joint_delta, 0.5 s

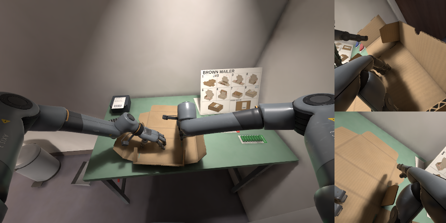R joints 76 50 -99 108 47 -63 99, 564 -77 85, -16 2 -99, 98 -14 -16, 96, tips 6 -23 116, 34 145 95, 6 139 113, -22 144 97. L joints 80 50 -123 87 -7 25 69, 501 74 16, 1 -3 -100, 0 100 -3, 96, tips 17 13 121, 29 -106 124, 6 -107 124, -18 -107 121. Torso joints 717. Base. Head -1 45. Camera 127 0 655, 71 -1 -70, -1 -100 0

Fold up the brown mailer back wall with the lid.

R471475486470463515524500t500500500i500501498m500500500r500500500 L495485493485503499504492t500495501i500500500m500504502r500500500 T498 B500500500
